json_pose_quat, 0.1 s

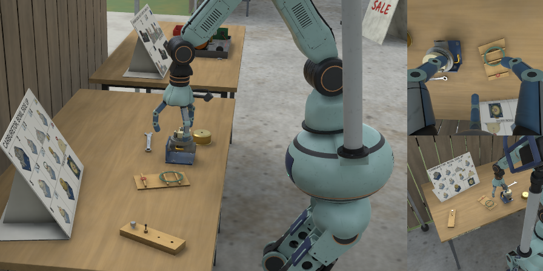R 419 103 145, 3 -3 -100, 50 87 -1, 107, tips 0 -64 147, 52 30 147, -51 30 146. Base. Camera 198 1832 852, 7 -92 -38, -99 -10 4
{"arm": {"position": [0.419, 0.103, 0.145], "rotation": [0.017, 0.257, 0.966, -0.010], "gripper": 0.107, "thumb": [0.000, -0.064, 0.147], "index": [0.052, 0.030, 0.147], "middle": [-0.051, 0.030, 0.146]}, "base": [0.000, 0.000, 0.000]}

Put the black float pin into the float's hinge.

{"arm": {"position": [0.423, 0.154, 0.141], "rotation": [0.019, 0.265, 0.964, -0.006], "gripper": 0.087, "thumb": [0.000, -0.057, 0.147], "index": [0.042, 0.024, 0.147], "middle": [-0.041, 0.024, 0.146]}}
